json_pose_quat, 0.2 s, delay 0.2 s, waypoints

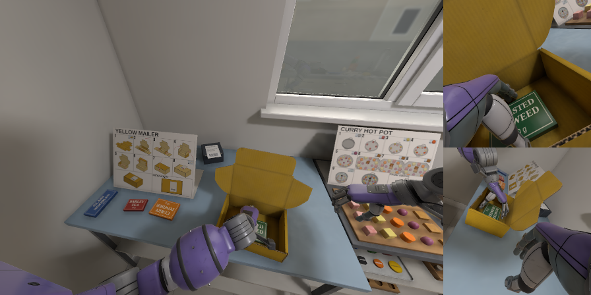R 481 -316 940, 1 0 -100, 33 94 0, 42, tips 15 18 124, 21 75 125, 4 75 126, -13 76 122. L 429 -31 801, 2 -14 -99, -100 7 -3, 96, tips 15 9 124, 21 -102 125, 4 -102 125, -13 -102 122. Base. Camera 139 21 1395, 78 19 -60, 24 -97 0
{"right": {"position": [0.481, -0.316, 0.940], "rotation": [0.003, 0.169, 0.986, 0.001], "gripper": 0.042, "thumb": [0.015, 0.018, 0.124], "index": [0.021, 0.075, 0.125], "middle": [0.004, 0.075, 0.126], "ring": [-0.013, 0.076, 0.122]}, "left": {"position": [0.429, -0.031, 0.801], "rotation": [0.041, 0.680, -0.730, 0.058], "gripper": 0.096, "thumb": [0.015, 0.009, 0.124], "index": [0.021, -0.102, 0.125], "middle": [0.004, -0.102, 0.125], "ring": [-0.013, -0.102, 0.122]}, "base": [0.000, 0.000, 0.000]}

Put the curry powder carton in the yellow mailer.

{"right": {"ring": [-0.013, 0.075, 0.122]}, "left": {"position": [0.425, -0.024, 0.870], "rotation": [0.038, 0.677, -0.733, 0.058], "thumb": [0.015, 0.008, 0.124], "ring": [-0.013, -0.103, 0.122]}}
